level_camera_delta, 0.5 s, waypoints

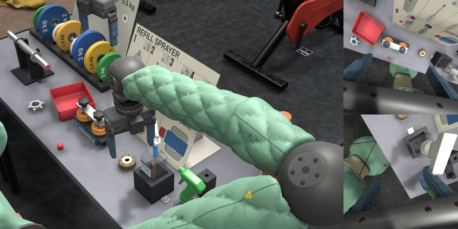R -90 793 835, 0 100 0, 89 0 45, 88. L -197 667 1156, 0 100 0, 74 0 -67, 110. Camera 1028, 1 64 77, 100 -1 0

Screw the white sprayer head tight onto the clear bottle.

R519500499499501500501 L501501501500500500500
